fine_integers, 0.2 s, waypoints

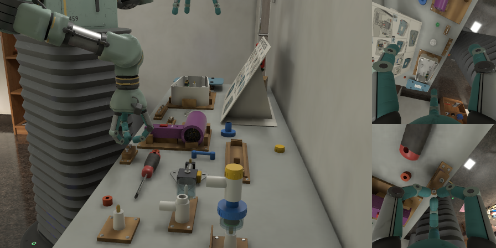R 514 -129 40, 0 0 -100, -78 -63 0, 14, tips 0 -15 132, 12 7 132, -13 7 132. L 382 244 373, 0 0 -100, 0 -100 0, 142, tips 0 82 147, 71 -41 147, -71 -41 147. Base. Camera 1286 -687 396, -67 67 -31, 70 71 1
51370,-12852,3994,28358,-13501,12,1360,0,-1507,13231,1243,745,13241,-1293,729,13237,38204,24411,37296,31404,4,-32,14210,0,8202,14656,7110,-4104,14653,-7110,-4102,14653,0,0,0

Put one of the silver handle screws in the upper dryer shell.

51421,-12865,2460,28367,-13507,29,1415,0,-1527,13246,1348,776,13214,-1347,787,13213,38205,24415,37296,31409,4,-16,14210,0,8202,14656,7110,-4104,14653,-7110,-4102,14653,-1,13,-1
